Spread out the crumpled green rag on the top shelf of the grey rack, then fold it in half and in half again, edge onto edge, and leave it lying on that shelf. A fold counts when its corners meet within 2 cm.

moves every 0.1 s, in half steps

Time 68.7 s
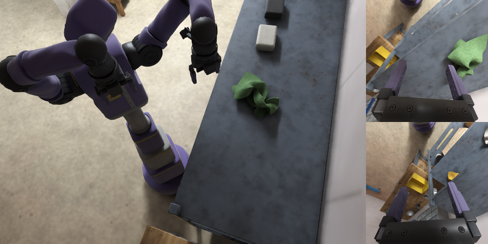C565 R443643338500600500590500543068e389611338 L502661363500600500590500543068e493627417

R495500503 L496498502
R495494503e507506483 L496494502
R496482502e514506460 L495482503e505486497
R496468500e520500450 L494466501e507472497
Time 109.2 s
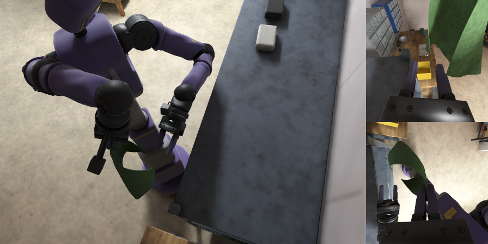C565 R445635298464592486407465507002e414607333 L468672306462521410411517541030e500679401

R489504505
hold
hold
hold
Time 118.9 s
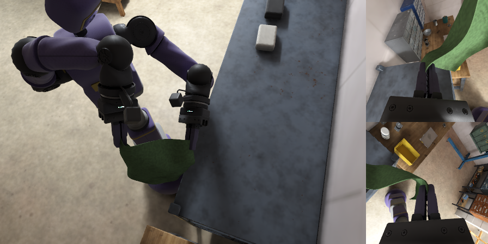C565 R456620293486575435423451459002e408598339 L490648299483533407415543531002e495677375

R524488495486470502500 L546456518501498479500
R524490495484470503500 L545458516499498480500
R527494496484468503500 L545462516499498480500
R529496495484468503500 L545462516501498479500
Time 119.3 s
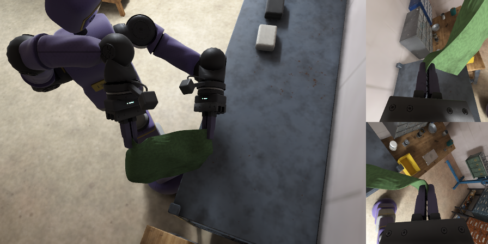C565 R463618291504565424437443447002e406597339 L503638303490536407424557530002e501668376

R530496497484468503500 L544464514501498479500
R530500497486468502500 L542468513499500480500
R531504496486468502500 L542470513499500480500
R531504496483468502500 L544474512501498479500
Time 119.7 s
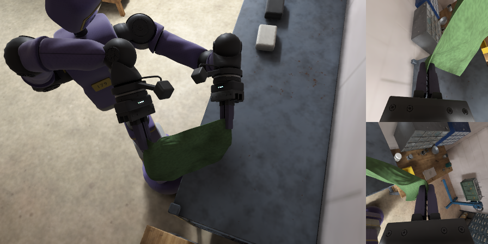C565 R472618290521556420453434441002e405597338 L514631305495537407433568531002e505660377

R533504495483468502500 L544476512501498479500
R534508497484470503500 L543478511499498480500
R537512498484470503500 L542482509499498480500
R539514497484468503500 L542486509501498479500
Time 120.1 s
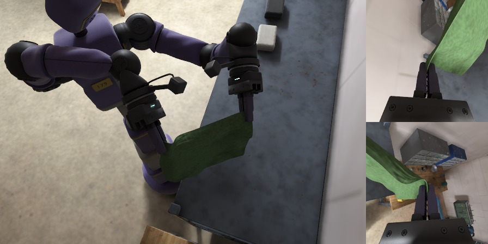C565 R481620289539547421469426441002e406598336 L525626307502538407444577530002e506655378

R539516497484468503500 L545490510501498479500
R537518498486468502500 L544494508501498479500
R538520500486468502500 L543498506501498479500
R539522499483468502500 L545506505499500480500
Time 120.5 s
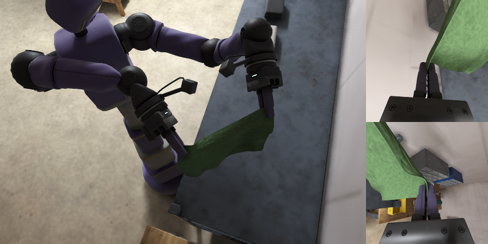C565 R491624288557539428485418444002e407602332 L536625308509538408456585531002e507650378

R542522500483468502500e524540475 L546514504499500480500
R542524500484470503500e525546474 L548516503501498479500
R541526498484470503500 L548518503501498479500
R542528500484468503500e529554477 L549524505501498479500
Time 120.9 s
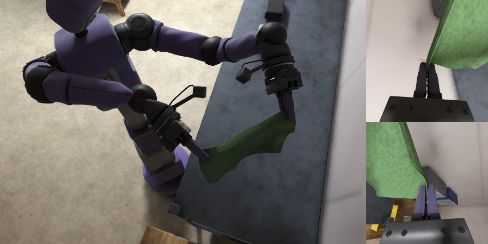C565 R502630287572532439500412453002e412609328 L548629308514536408470590531002e508649379

R540528501484468503500e532560478 L551528504502498481500
R538528500486470502500 L548528503502498481500
R533526500485474501500 L544526503500498482500
R523520502488482499500 L533520504500498487500
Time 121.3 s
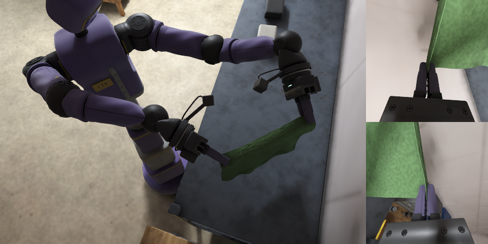C565 R513636286584528454512407465002e418620325 L561636308520534408482593531002e507645377

R508512503494488501500 L516512506500498491500
R495506503 L499506507
L490500507501498497500
hold
